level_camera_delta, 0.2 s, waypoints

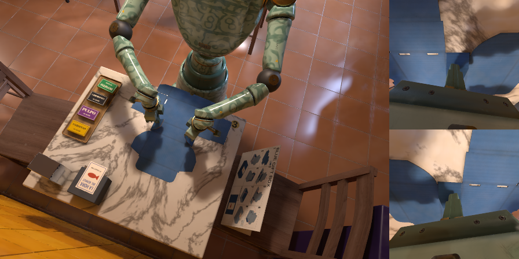R -82 1062 499, 16 99 -6, 10 5 99, 0. L 76 1062 433, -16 99 7, -57 -4 -82, 0. Base. Camera 1857, 8 92 39, 100 -8 0

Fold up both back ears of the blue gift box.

R513518495499500496500 L487518505501500504501 B500500500
